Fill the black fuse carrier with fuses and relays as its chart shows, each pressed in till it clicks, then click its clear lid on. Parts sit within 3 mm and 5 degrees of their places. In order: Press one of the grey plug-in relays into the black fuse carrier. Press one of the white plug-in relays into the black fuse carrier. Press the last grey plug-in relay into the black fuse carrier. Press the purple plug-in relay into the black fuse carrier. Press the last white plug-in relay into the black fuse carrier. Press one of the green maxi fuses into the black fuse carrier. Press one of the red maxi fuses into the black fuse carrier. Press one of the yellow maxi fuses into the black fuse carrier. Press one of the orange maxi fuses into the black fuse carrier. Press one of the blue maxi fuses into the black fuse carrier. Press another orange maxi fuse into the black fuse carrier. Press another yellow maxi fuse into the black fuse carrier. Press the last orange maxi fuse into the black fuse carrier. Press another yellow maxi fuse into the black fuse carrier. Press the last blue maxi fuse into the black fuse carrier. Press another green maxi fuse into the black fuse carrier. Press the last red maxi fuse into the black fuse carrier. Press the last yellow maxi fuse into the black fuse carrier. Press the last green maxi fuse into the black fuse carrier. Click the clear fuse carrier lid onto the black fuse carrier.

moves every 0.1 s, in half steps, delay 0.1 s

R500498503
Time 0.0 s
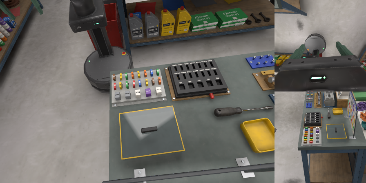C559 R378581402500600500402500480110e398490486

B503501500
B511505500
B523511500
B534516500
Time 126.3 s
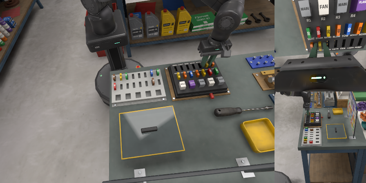C559 R572634364499600500400499492019e513527416

R489472501
R474460500
R448464497
R421480496
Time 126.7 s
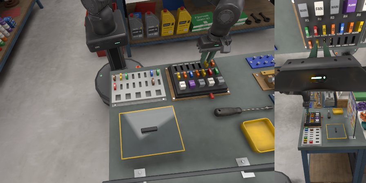C559 R567628364500600500400500491019e507521418

R403492494
R395496493
R395498493
R395498493
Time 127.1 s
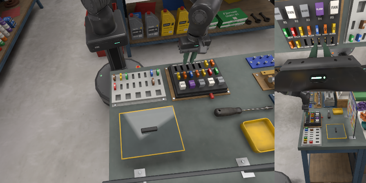C559 R544627362500600500400500491019e495512417

R394498495
R394498495
R400500494
R405506494
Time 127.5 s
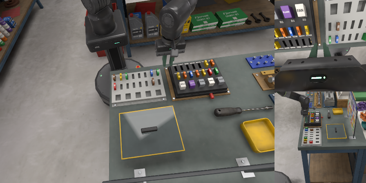C559 R522627361500600500400500491019e484505417

R421514496
R443524498
R467528499
R487524500
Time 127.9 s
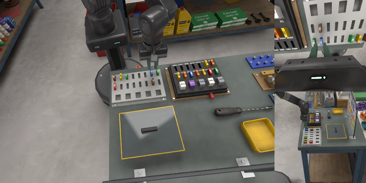C559 R509632360500600501400500491019e480505415

R496514502
hold
hold
hold
R499510502
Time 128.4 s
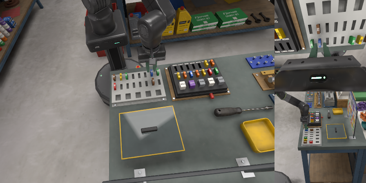C559 R509634360499600500400500491019e480505414

R499520502
R498522499
R498516499
R499510502
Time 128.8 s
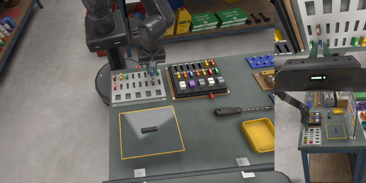C559 R509638360499600500400499491019e483508411

R498506503
hold
hold
R499498502498500499481
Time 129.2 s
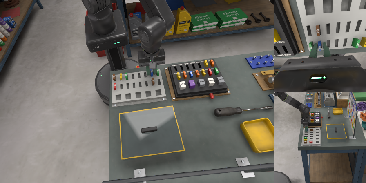C559 R509639360499600500400499491019e483508411

hold
hold
hold
hold
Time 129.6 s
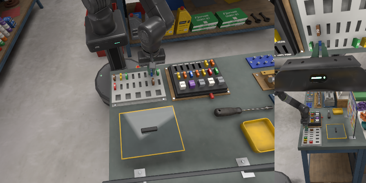C559 R509639360500600500400500491008e483508411

hold
R497496500
R497488500
R499478502
R499458502
R503438502
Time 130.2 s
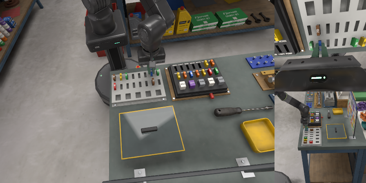C559 R509636360500600500400500491008e481505414

R527432504
R556438506
R581460508
R596484508
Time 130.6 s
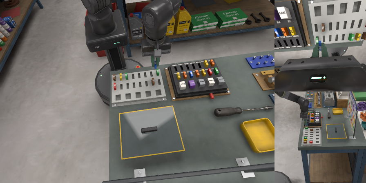C559 R518622361500600500400500492008e481503419

R603496508
R603498508
R602500507
R601500509
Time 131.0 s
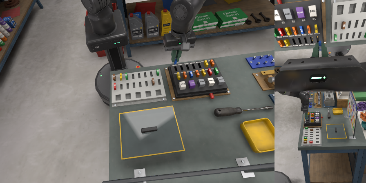C559 R541621362499600500400499492008e493510419

R595502509
R586508507
R565520505
R542530505
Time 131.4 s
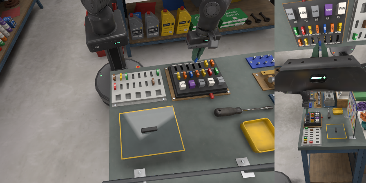C559 R561623363499600500400499491008e504518418

R520526503
R504518501
hold
hold
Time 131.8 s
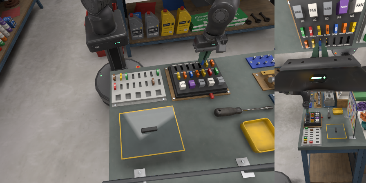C559 R566629364500600500400500491008e507521417

hold
R499506502
R499512502
R497516500
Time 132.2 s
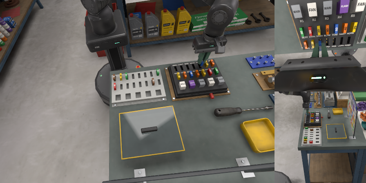C559 R566630364500600500400500491008e508522417

R496516502
R497518500
R497522500
R497520500
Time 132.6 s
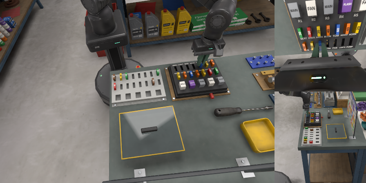C559 R566633364500600500400500491008e509523416

R497524500
hold
hold
R497508500
R497500500
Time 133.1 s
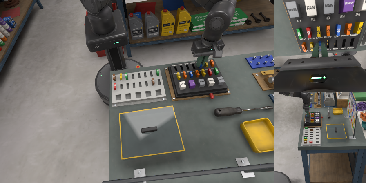C559 R566634364500600500400500491008e509524416

R497498500
hold
hold
R497498500500500500511
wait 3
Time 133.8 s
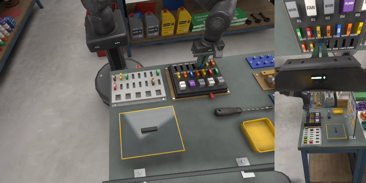C559 R566634364500600500400500491008e509524416

hold
hold
R498494503
R499486502
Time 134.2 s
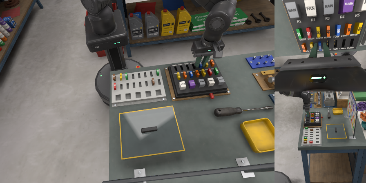C559 R565634364500600500400500491019e509524416

R492474501
R477462500
R452464500
R423478497
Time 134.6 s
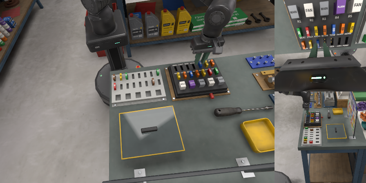C559 R560628363500600500400500491019e504518417

R407492495
R400496494
R400498494
R398498496
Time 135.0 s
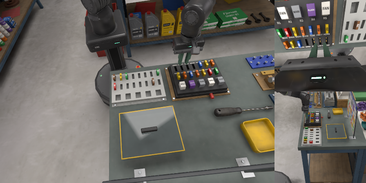C559 R539627362500600500400500491019e492510417

R403502497
R410506495
R427514495
R448524497
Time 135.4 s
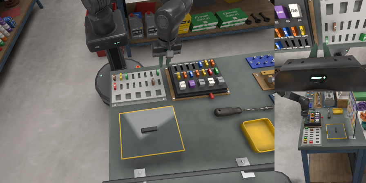C559 R520629361500600500400500491019e483505417

R470528499
R487522500
R496512502
hold
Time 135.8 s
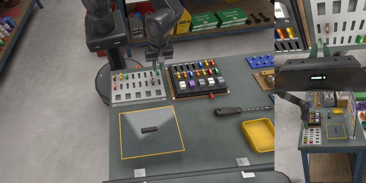C559 R516634360500600500400500491019e484507414

R499500502
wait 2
R499510502
R498520503
R498522503
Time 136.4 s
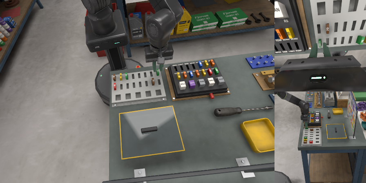C559 R516636360500600500400500491019e485508413

R499518502
R499510502
R499504502
hold
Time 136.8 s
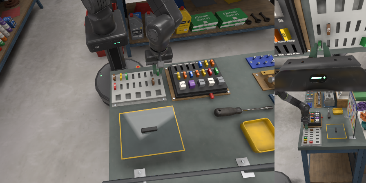C559 R516639361500600500400500491019e487509412

hold
R497498500500500500481
hold
hold
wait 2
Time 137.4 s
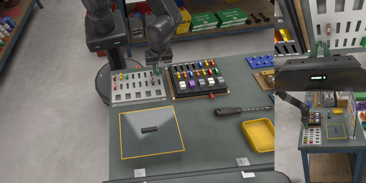C559 R516639360500600500400500491008e487509412

hold
hold
R499490502
R499478502
R499458502
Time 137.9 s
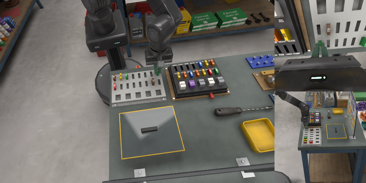C559 R516637360500600500400500491008e486508413

R503442502
R522432505
R547436505
R575458506
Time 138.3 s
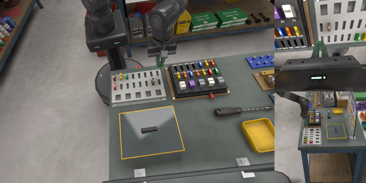C559 R522624361500600500400500491008e483504418

R592482507
R599494507
R599498507
R592504507
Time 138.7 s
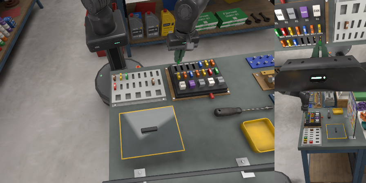C559 R544621362499600500400499491008e493510419

R582510506
R559520506
R537528504
R516526502
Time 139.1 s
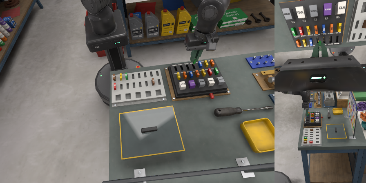C559 R558626363499600500400499491008e502517418

R503518502
R499508502
R497502500
hold
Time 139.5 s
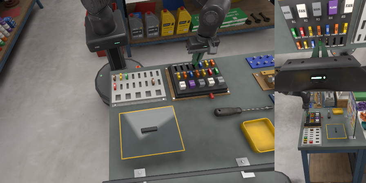C559 R559629363499600500400500491008e504518417

hold
R496504502
R497512500
R499516502
R499514502
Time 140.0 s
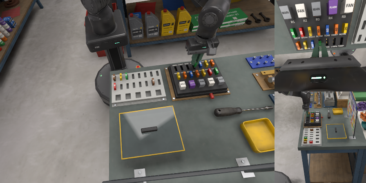C559 R559631363499600500400500491008e505519416

R497516500
R497522500
R497522500
R497524500
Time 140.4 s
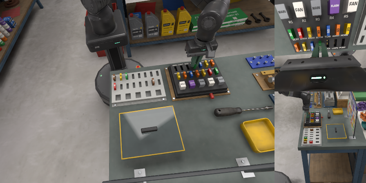C559 R559633363500600500400500491008e506521416

hold
hold
R497508500
R497500500
hold
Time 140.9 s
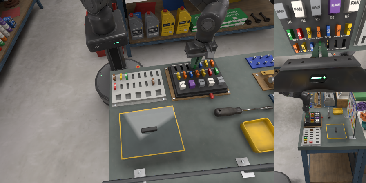C559 R559634363500600500400500491008e506521416

R497498500
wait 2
R497498500498500499511
hold
R497498500500500500500
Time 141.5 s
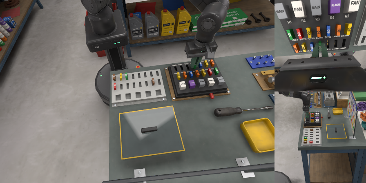C559 R559634363500600500400500491008e505521416

hold
hold
hold
R498494503
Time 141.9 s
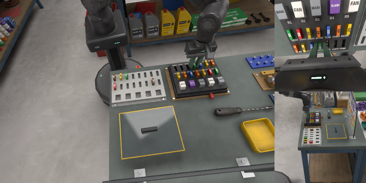C559 R558634363500600500400500491019e505521416

R498482503
R487470500
R468462495
R440466488
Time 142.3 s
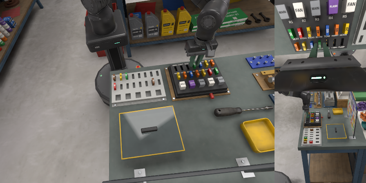C559 R557630363500600500400500491019e502517417

R411482483
R395494478
R389498478
R389498478
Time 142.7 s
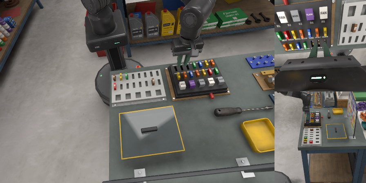C559 R537627358500600500400500491019e490510415

R391498480
R391498480
R391498477
R391498477
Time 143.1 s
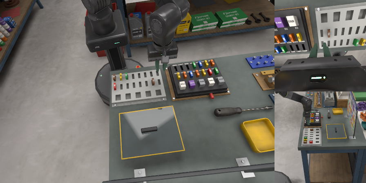C559 R513627353500600500400500491019e478505413

R389500478
R389498478
R391498480
R394500479
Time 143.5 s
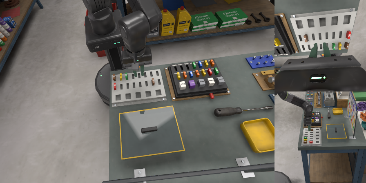C559 R489627348501600500400501491019e467502410

R398504480
R414512483
R436524487
R461530494
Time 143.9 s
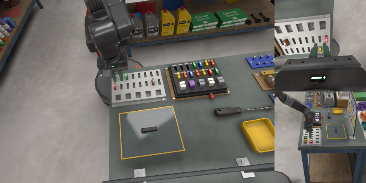C559 R468629344501600500400501491019e460503405

R484524498
R497514500
R500506503
hold
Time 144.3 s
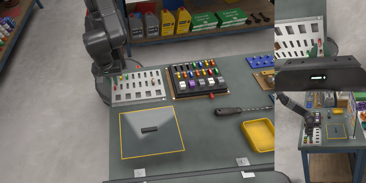C559 R465634343500600500400500491019e460504403

hold
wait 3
R502500501
hold
hold
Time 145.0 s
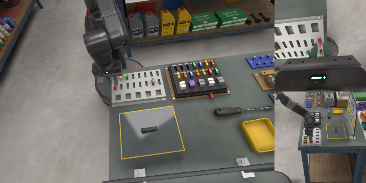C559 R465634343500600500400500491019e460504402

hold
R500508503
R500520503
R499522502
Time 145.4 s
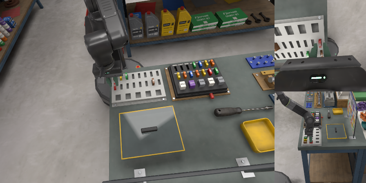C559 R465636343500600500400500491019e461505401

R499518502
R499512502
hold
hold
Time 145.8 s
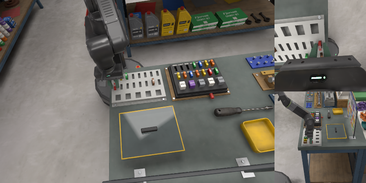C559 R465639343500600500400500491019e461507399

R499500502500500500481
hold
hold
hold
R500496503
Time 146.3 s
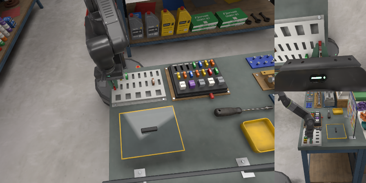C559 R465639343500600500400500491008e461507399

R500490503
R499478502
R499458502
R503442502
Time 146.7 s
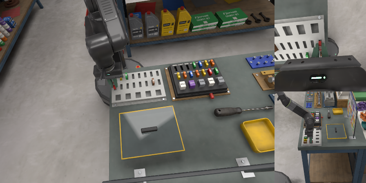C559 R465634343500600500400500491008e460505402

R525434507
R551436513
R575458519
R592482522
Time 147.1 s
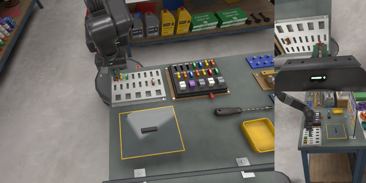C559 R476622345500600500400500491008e462500411

R598496524
R598500524
R598498524
R599498523
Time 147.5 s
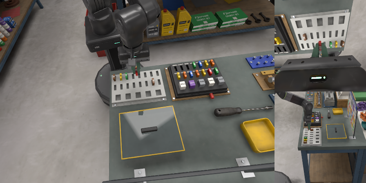C559 R498622350499600500400499491008e471501414

R598500524
R598500524
R598498524
R598498524
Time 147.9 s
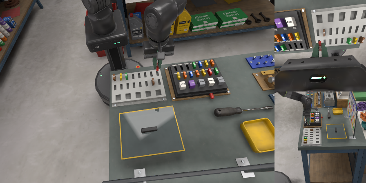C559 R520622355499600500400499491008e482505416

R598498524
R595500525
R589502523
R582508519
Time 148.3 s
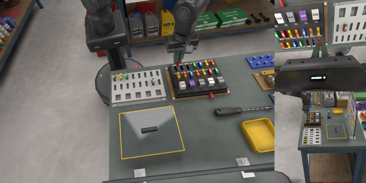C559 R542622360499600500400499491008e493510418

R560520515
R535528510
R516526505
R503518502
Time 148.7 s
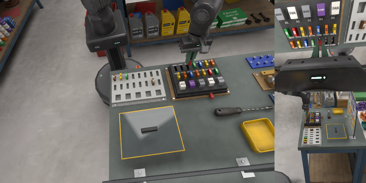C559 R552628363499600500400500491008e500515417

R499508502
hold
hold
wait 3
R494498501
